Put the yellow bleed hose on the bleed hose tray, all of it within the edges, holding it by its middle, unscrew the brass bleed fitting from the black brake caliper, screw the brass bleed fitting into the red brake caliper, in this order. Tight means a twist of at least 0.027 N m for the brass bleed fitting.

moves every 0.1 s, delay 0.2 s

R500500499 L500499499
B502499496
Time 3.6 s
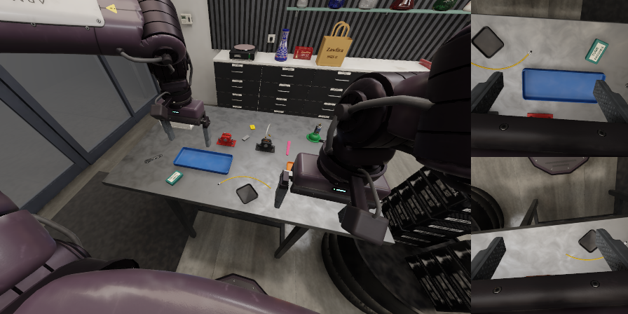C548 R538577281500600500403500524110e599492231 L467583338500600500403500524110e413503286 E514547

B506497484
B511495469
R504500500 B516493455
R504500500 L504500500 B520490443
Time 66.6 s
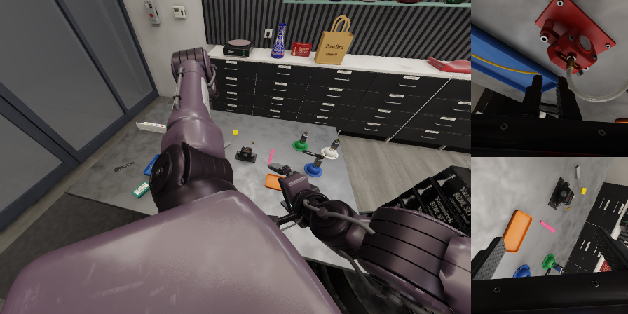C550 R533600308482564574464425556110e586514206 L458633387509583444588520543017e473542354 E568549

L499499497501479506500
L498499498501481505500e483506497
L498499497501486504500
L499498496501489503500
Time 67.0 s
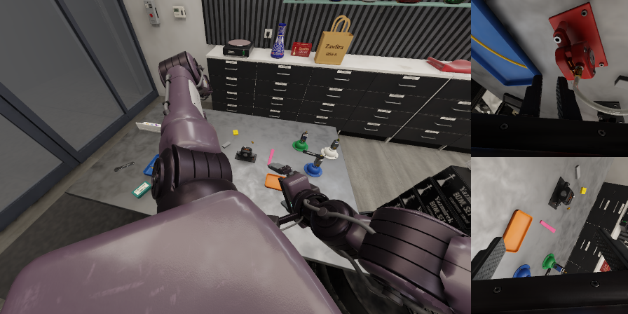C550 R533600308482564574464425556110e585514206 L458633387518584449569526568017e467544353 E568549

L500498496501490503500
L500499496501490503500
L500499496501491503500
L500499497501491503500
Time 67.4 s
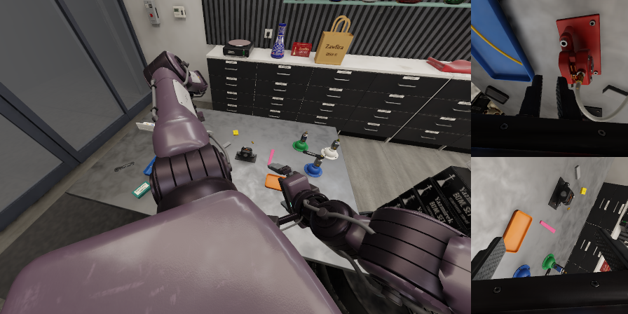C550 R533601308482564574464425556110e586514206 L458633387523586455553528580017e458543349 E568549

L500499497501490503500
L500499497501490503500
L499498498501487504500e485489489
L499499498502476508500e476483481
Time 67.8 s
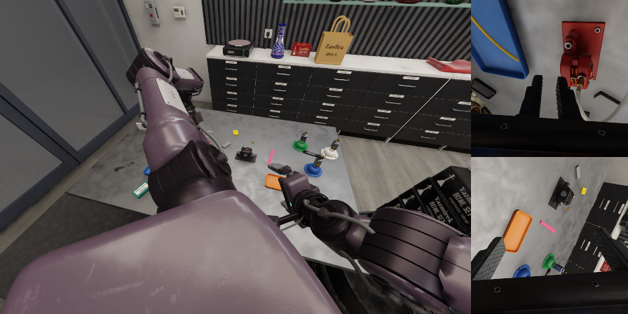C550 R533601308482564574464425556110e586514206 L458633387525588459539530587017e450540345 E568549

L499499498503467511500
L499498498504461513500
L498499498504457515500
L498499499504456516500
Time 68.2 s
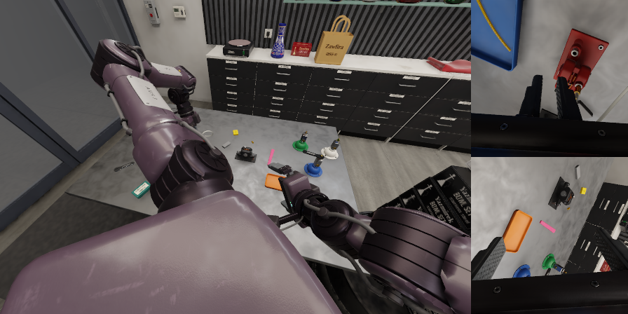C550 R533600308482564574464425556110e586514206 L457633387526592472499529596017e440535338 E568549

L499499500504456516500
L499499500504459515500
L499499499504464514500
L499499499503472512500
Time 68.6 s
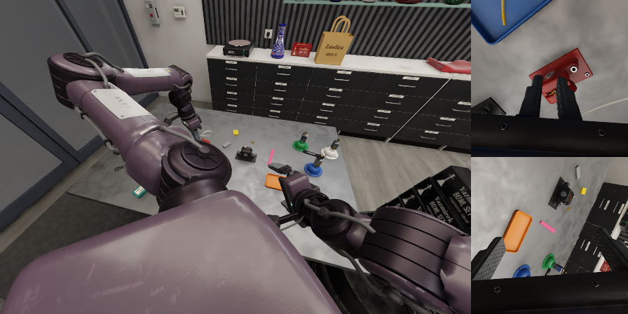C550 R533600308482564574464425556110e586514206 L457633387515599492435515574017e428537325 E568549

L499499499502481508500e504496504
L499499499502489504500
L499499499501496502500
hold
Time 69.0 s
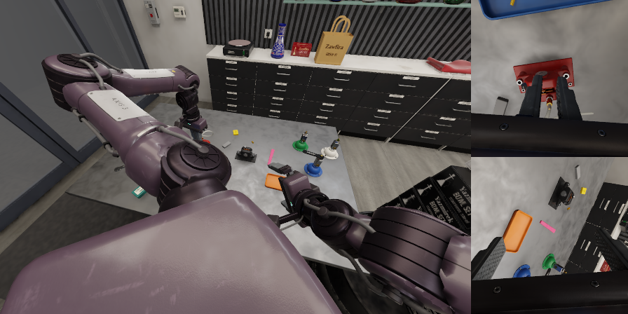C550 R533600308482564574464425556110e586514206 L457633387500600500411501545017e427537324 E568549

hold
L503499506
L506500513
L506503513
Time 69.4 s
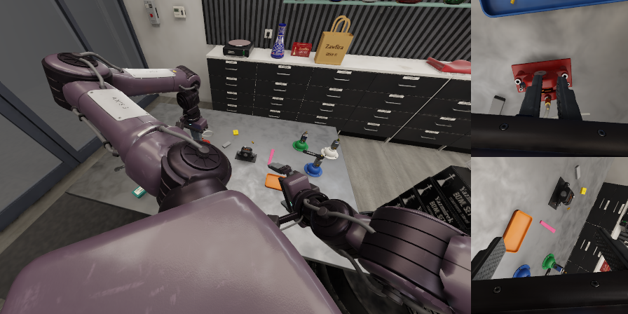C550 R533600308482564574464425556110e586514207 L457633388500600500410499543017e428537326 E568549

L505505511
L504506509
L503506506
L501503503
